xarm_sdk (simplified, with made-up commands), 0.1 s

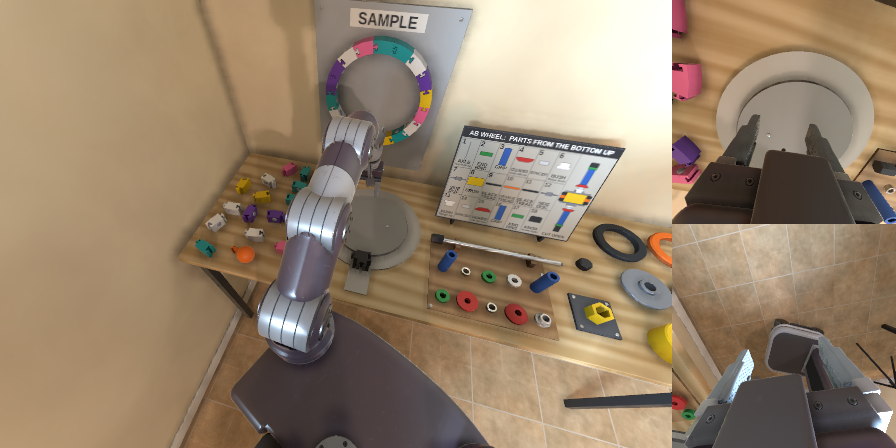R 197 -383 835, 0 0 -100, -90 -43 0, 94. L 547 375 819, 1 0 -100, 47 -88 0, 66. Base. Head 40 54. Camera -2 46 1493, 45 38 -81, 64 -77 0
right.set_servo_cartesian([196.8, -382.7, 835.4, -179.8, 0.0, -64.7])
right.set_gripper_position(850)
left.set_servo_cartesian([546.8, 374.7, 819.2, 179.8, -0.5, 28.2])
left.set_gripper_position(597)
base.move(0.0, 0.0, 0.0)
head.move(40.0, 54.0)

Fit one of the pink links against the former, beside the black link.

right.set_servo_cartesian([197.2, -382.4, 835.5, -179.8, 0.1, -64.7])
left.set_servo_cartesian([547.3, 374.9, 818.7, 179.9, -0.5, 28.2])
base.move(-13.1, 55.5, 0.0)
head.move(39.8, 54.0)
